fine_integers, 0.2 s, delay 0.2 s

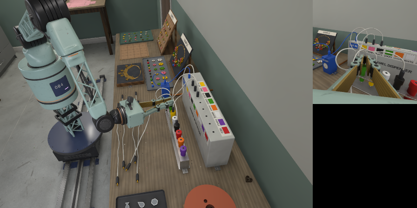R 941 180 145, 39 91 -12, 92 -40 0, 11. Camera 1434 -450 844, -51 55 -66, 77 63 -7
94142,18004,14546,-16102,-10570,-14264,1107

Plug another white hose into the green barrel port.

94172,18068,12640,-16303,-10721,-14130,17
